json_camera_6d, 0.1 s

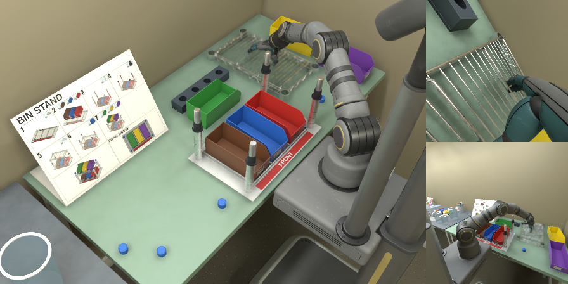R 200 -315 1784, 14 55 82, -75 -48 45, 81, tips 12 -2 98, 18 111 89, 3 112 98. Base. Camera 1146, 1 -67 -74
{"arm": {"position": [0.200, -0.315, 1.784], "rotation": [-0.643, 0.683, -0.346, -0.752, -0.479, 0.452], "gripper": 0.081, "thumb": [0.012, -0.002, 0.098], "index": [0.018, 0.111, 0.089], "middle": [0.003, 0.112, 0.098]}, "base": [0.000, 0.000, 0.000]}

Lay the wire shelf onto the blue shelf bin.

{"arm": {"position": [0.199, -0.314, 1.788], "rotation": [-0.624, 0.695, -0.357, -0.769, -0.464, 0.439], "gripper": 0.081, "thumb": [0.013, 0.005, 0.098], "index": [0.013, 0.079, 0.104], "middle": [0.006, 0.037, 0.062]}, "base": [0.000, 0.000, 0.000]}
